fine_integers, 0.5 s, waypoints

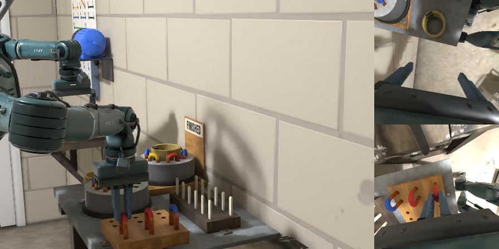R 325 -310 932, 0 0 -100, -100 0 0, 13. L 348 269 1047, 2 1 -100, -100 0 -2, 110. Base. Camera -1 -1438 1367, 39 90 -20, 92 -40 -2
32521,-30960,93184,22226,-22171,10,1300,34836,26850,104690,-22099,22082,-92,11000,0,0,0

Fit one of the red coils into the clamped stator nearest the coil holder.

32518,-30968,94294,22228,-22174,11,11,34837,26878,104672,-22100,22081,-91,11000,-4,7,1
